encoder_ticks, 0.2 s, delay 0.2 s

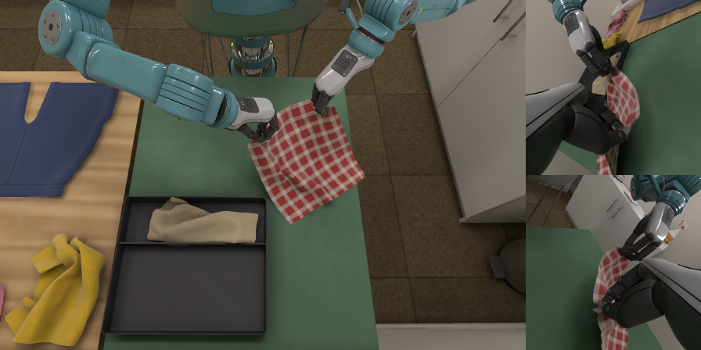R joints 62 22 -57 90 84 -78 -54, 462 -26 137, 5 4 -100, -28 96 2, 0, tips 16 45 122, 22 55 125, 4 53 124. L joints 33 43 -39 132 48 -77 10, 396 129 136, 0 0 -100, -65 76 0, 0, tips 16 -42 123, 20 -56 126, 4 -53 124. Torso joints 289. Base. Camera 782 -47 699, -38 4 -93, 10 100 1
2748,2303,1398,3067,3003,1160,1435,0,16,45,122,22,55,125,4,53,124,2422,2541,1606,3546,2592,1177,2165,0,16,-42,123,20,-56,126,4,-53,124,289,0,0,2048

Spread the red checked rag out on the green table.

2777,2365,1438,3180,2990,1149,1640,0,17,57,117,21,42,119,4,50,122,2550,2481,1618,3514,2647,1074,2204,0,17,-57,116,20,-42,120,4,-49,123,289,0,0,2048
